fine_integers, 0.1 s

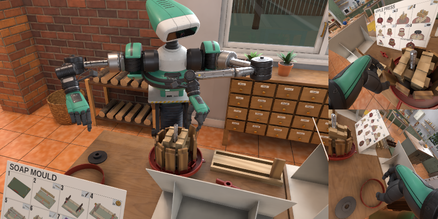R 506 -368 1052, 1 0 -100, 86 51 1, 28, tips 15 17 124, 15 77 125, 6 43 74, -10 40 66, -21 39 60. L 430 74 976, 14 -19 -97, -81 -58 0, 21, tips 15 -22 124, 15 -71 125, 7 -45 63, -10 -42 56, -22 -41 51. Base. Camera 1321 -72 1598, -86 2 -51, 3 100 -2
50610,-36805,105222,15587,27217,127,2800,1474,1704,12437,1544,7684,12536,615,4324,7371,-965,3992,6578,-2144,3897,5951,42955,7405,97620,26809,-13771,3231,2125,1485,-2170,12412,1514,-7112,12519,654,-4479,6256,-1021,-4186,5619,-2169,-4125,5131,0,0,0

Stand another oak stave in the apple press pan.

50613,-36806,105220,15585,27219,128,2841,1458,1709,12438,1547,7724,12539,617,4325,7382,-968,3987,6540,-2071,3943,5971,42917,7648,97233,26978,-13883,2840,597,1615,-3909,12031,1722,-5416,12118,656,-4485,6255,-1043,-4208,5607,-2108,-4084,5147,2,12,2
